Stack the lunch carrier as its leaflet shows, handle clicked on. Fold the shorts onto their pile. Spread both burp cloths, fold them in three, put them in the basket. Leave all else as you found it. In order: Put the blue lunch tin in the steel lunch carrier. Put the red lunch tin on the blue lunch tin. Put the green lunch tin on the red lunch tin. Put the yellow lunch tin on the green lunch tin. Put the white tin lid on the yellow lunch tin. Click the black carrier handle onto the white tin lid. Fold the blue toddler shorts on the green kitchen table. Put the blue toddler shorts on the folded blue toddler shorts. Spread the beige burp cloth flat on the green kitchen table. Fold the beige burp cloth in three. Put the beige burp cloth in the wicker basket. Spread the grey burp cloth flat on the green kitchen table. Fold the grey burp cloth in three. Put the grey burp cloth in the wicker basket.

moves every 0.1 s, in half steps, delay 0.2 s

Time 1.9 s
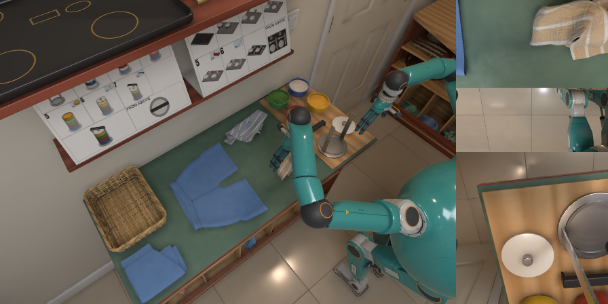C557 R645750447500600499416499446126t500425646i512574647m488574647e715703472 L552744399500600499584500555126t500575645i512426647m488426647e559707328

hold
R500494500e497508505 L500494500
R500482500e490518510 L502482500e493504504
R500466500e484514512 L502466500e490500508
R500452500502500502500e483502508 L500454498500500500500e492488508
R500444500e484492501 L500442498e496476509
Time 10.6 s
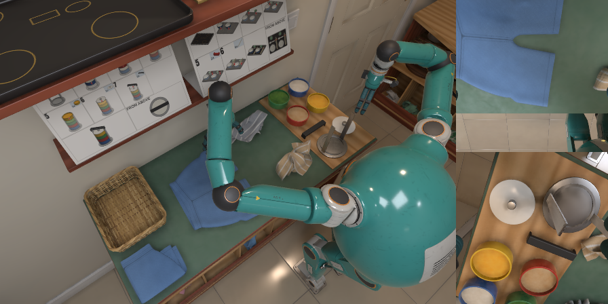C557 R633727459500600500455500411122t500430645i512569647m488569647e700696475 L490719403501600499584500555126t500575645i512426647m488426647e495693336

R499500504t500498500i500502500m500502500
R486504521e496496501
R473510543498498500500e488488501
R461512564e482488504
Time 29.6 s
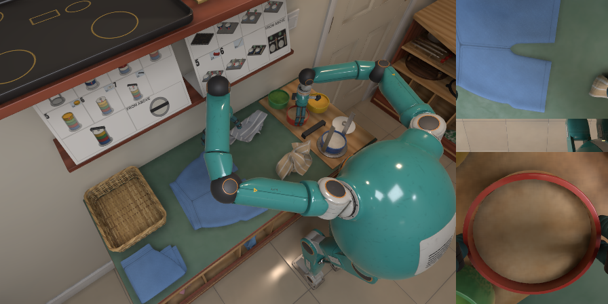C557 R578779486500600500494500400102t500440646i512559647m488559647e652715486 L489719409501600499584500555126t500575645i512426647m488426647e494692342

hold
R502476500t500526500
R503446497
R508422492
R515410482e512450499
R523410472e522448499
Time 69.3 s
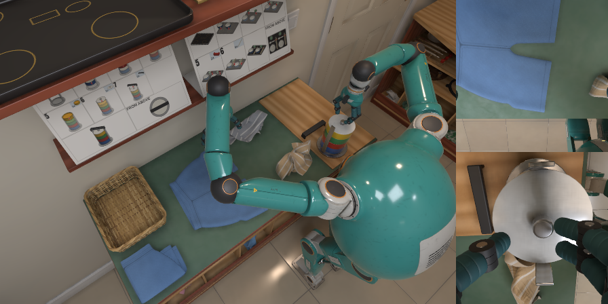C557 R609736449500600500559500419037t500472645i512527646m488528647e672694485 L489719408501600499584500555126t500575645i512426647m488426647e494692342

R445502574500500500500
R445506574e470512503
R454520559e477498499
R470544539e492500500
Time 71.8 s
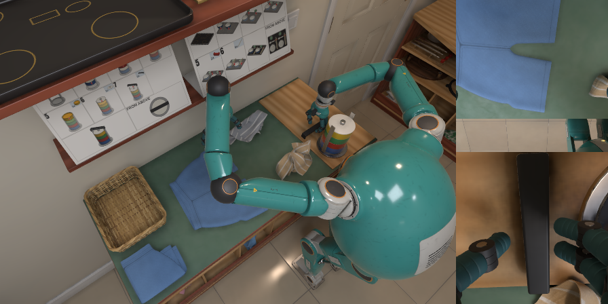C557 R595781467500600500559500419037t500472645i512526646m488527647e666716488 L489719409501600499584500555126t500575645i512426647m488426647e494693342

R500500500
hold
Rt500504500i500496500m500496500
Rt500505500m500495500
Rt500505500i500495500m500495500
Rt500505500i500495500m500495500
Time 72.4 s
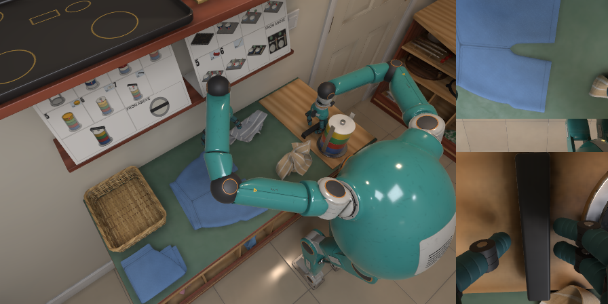C557 R595781467500600500559500419032t500475645i512524646m488524647e666717488 L489719409501600499584500555126t500575645i512426647m488426647e494693342

Rt500505500i500495500m500495500
Rt500505500i500495500m500495500
Rt500505500i500495500m500495500
Rt500501500i500499500m500499500
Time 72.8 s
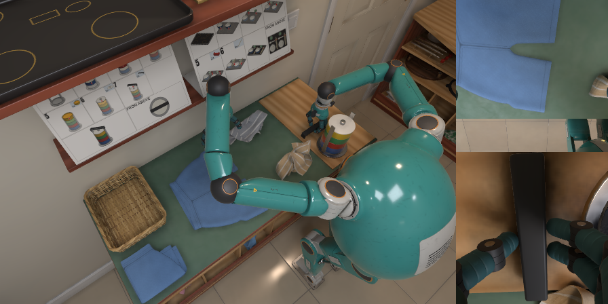C557 R595781467500600500559500419022t500480646i512519647m488519647e666717488 L489719409501600499584500555126t500575645i512426647m488426647e494693342

Rt500517492i500487495m500487495
Rt500533481i500475488m500474488
Rt500542470i500466481m500466481
Rt500540472
Rt500539473i500466482m500465481
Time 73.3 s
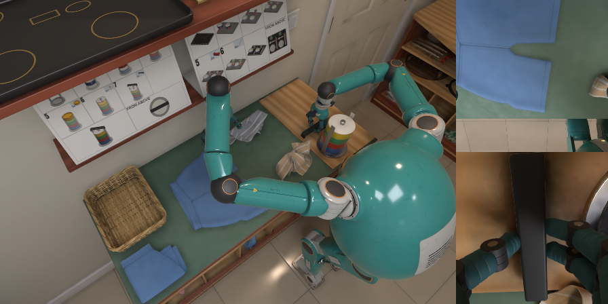C557 R595781467500600500559500419018t500483644i512518646m488518646e666717488 L489719409501600499584500555126t500575645i512426647m488426647e494693342

Rt500538474
hold
R500496500
R497474503
R495450507
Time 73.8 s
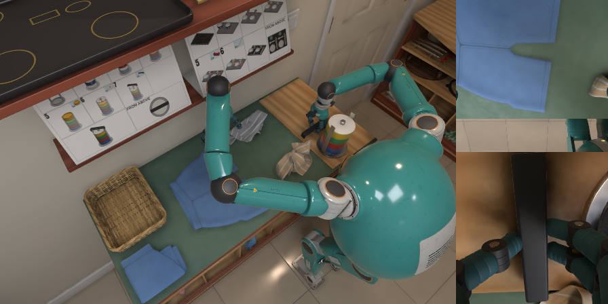C557 R595781467500600500559500419017t500484644i512518646m488518646e666717488 L489719409501600499584500555126t500575645i512426647m488426647e494693342

R495436507
R497428507
R500418502
R502412500
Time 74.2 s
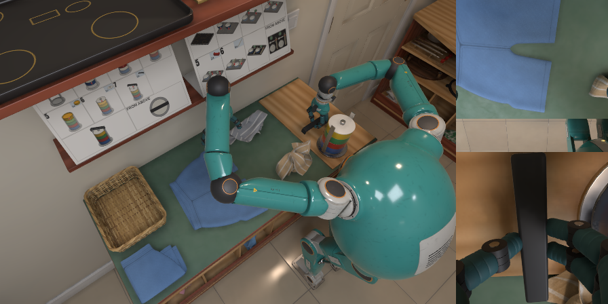C557 R594770469500600500559500419017t500484644i512518646m488518646e666710488 L489719409501600499584500555126t500575645i512426647m488426647e494693342

R502408500
R502406500e498448492
R502406500
R502408498
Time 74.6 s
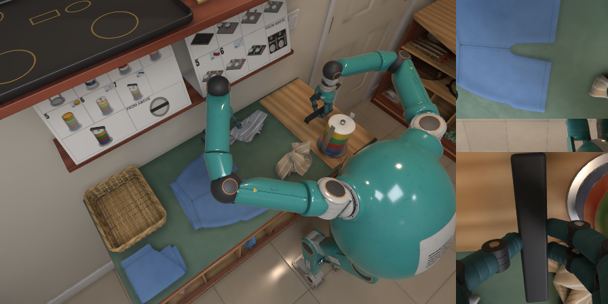C557 R594751469500600500559500419017t500484644i512518646m488518646e666701487 L489719409501600499584500555126t500575645i512426647m488426647e494692342

R508416488e497454488 Le500500500
R516426478e509442484
R529456463e522454487
R542486448
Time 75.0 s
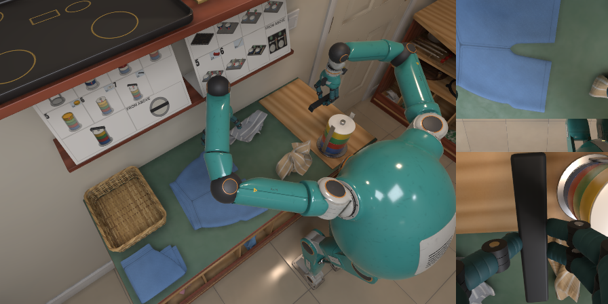C557 R596731467500600500559500419017t500484644i512518646m488518646e666689484 L489719409501600499584500555126t500575645i512426647m488426647e494693342

R546500441
R546506441
R544504441
R541504446500502500500t500538475i500465481
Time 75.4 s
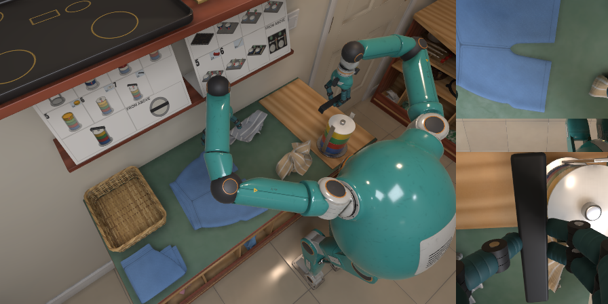C557 R605728456500600500559500419017t500484644i512518646m488518646e672686483 L489719409501600499584500555126t500575645i512426647m488426647e494692342

R532508458e515490495
R519512473e507494496
R510520488e504504501
R502522498e503508503
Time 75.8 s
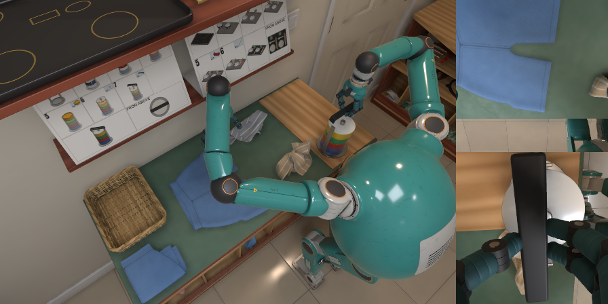C557 R612730445500600500558501418017t500484644i512518646m488518646e676684482 L489719409501600499584500555126t500575645i512426647m488426647e494693342

R500516500
hold
hold
hold
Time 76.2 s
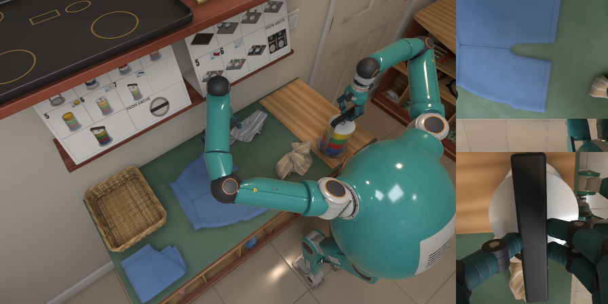C557 R613733444500600500558500419017t500484644i512518646m488518646e676686483 L489719409501600499584500555126t500575645i512426647m488426647e494692342

R500504500
R500508500
R500510500
R500510500
R500510500
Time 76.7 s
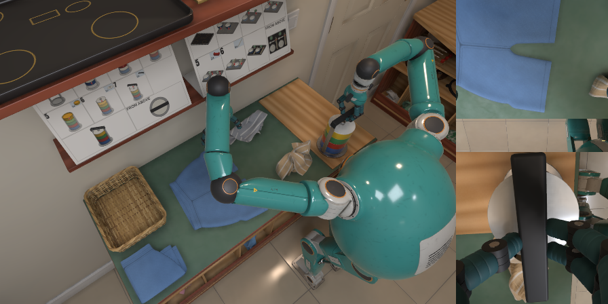C557 R613734444500600500558500418017t500484644i512518646m488518646e676686483 L489719409501600499584500555126t500575645i512426647m488426647e494692342

R500510500
R500510500
R500510500
hold
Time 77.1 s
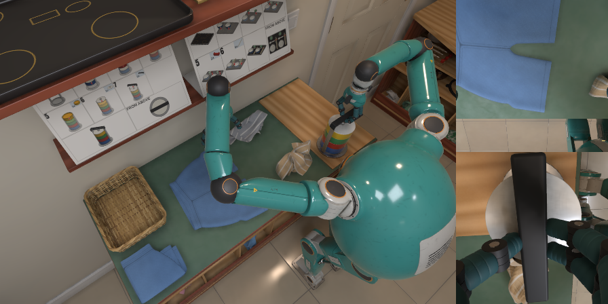C557 R613736444500600500558500419017t500484644i512518646m488518646e676687483 L489719409501600499584500555126t500575645i512426647m488426647e494692342

hold
hold
R500506500
R500510500
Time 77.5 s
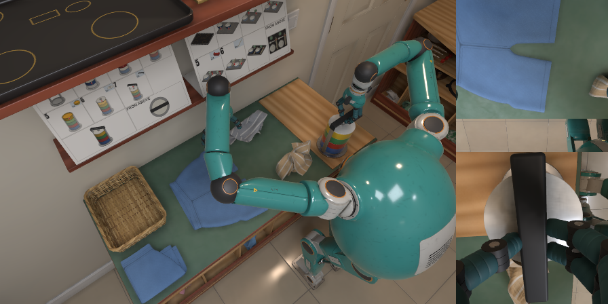C557 R613737444500600500558500419017t500484644i512518646m488518646e676688483 L489719409501600499584500555126t500575645i512426647m488426647e494692342

R500510500
R500512500
R500516500
R500518500
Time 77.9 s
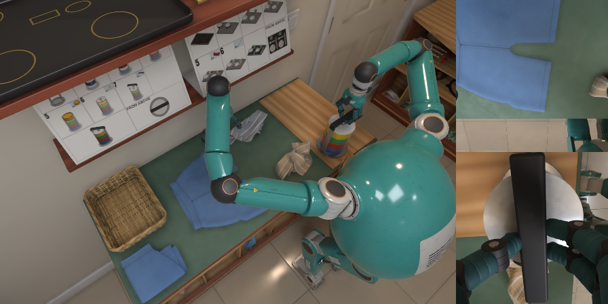C557 R613738444500600500558500418017t500484644i512517645m488517646e676688484 L489719408501600499584500555126t500575645i512426647m488426647e494692342

Rt500539473i500467483m500467483
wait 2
R500520500
R500524500
R500526500
R500528500
hold
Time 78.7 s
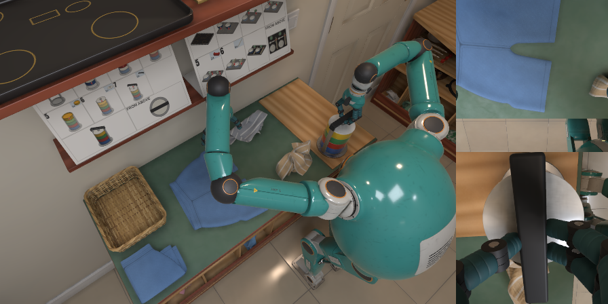C557 R613738444500600500558500418017t500484644i512517645m488517645e676689484 L489719408501600499584500555126t500575645i512426647m488426647e494692342

hold
R500530502
R500534502
R500538500
R500540500
R498500502500500500500
hold
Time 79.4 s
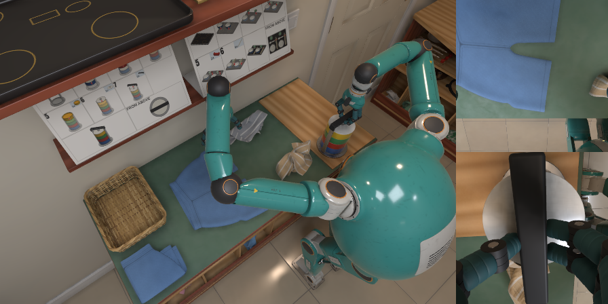C557 R613739444499600500558501418016t500483643i512517644m488517644e676689484 L489719408501600499584500555126t500575645i512426647m488426647e494692342

hold
R498504502
hold
hold
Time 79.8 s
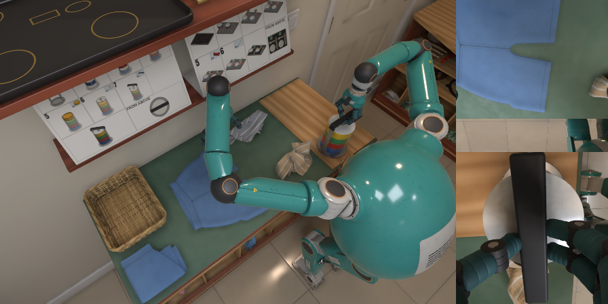C557 R613738444499600500558500418017t500483643i512517645m488517645e676689484 L489719408501600499584500555126t500575645i512426647m488426647e494692342

R497502503
R497498503
R497496503
R496494501
R498492500
R498490502
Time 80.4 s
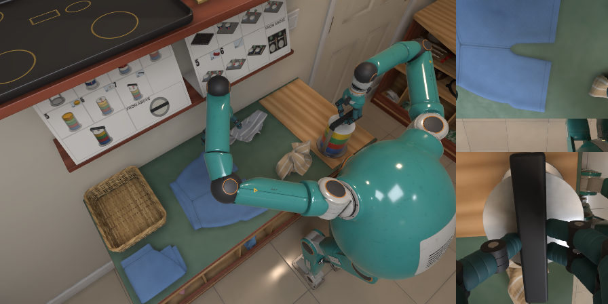C557 R613738444500600499558500418017t500483643i512517645m488518645e676689484 L489719409501600499584500555126t500575645i512426647m488426647e494692342

L500502500
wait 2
R498494498
R498498498
R500500498
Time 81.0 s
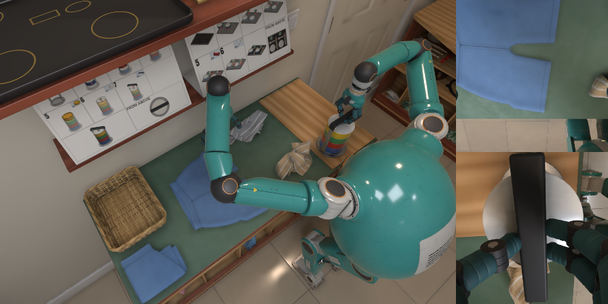C557 R613738444499600500558500418017t500483644i512517645m488517645e676689484 L489719409501600499584500555126t500575645i512426647m488426647e494692342

R500502498
R500504498
R500506498
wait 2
Rt500522489i500482493m500482493
Rt500499500i500499500m500499500
Rt500499500i500501500m500501500
R500506498t500498500i500503500m500503500
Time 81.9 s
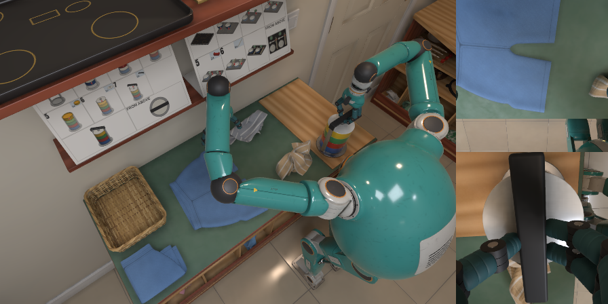C557 R613738445499600500558500418018t500483644i512517645m488517645e676689484 L489719409501600499584500555126t500575645i512426647m488426647e494692342

Rt500498500i500504500m500504500
Rt500492500i500509500m500509500
Rt500487501i500511501m500511501
Rt500490501
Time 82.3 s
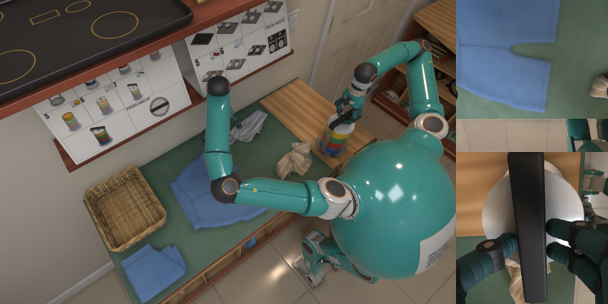C557 R613739444499600500558501418024t500479644i512521645m488521646e676689484 L489719409501600499584500555126t500575645i512426647m488426647e494692342

hold
hold
hold
hold
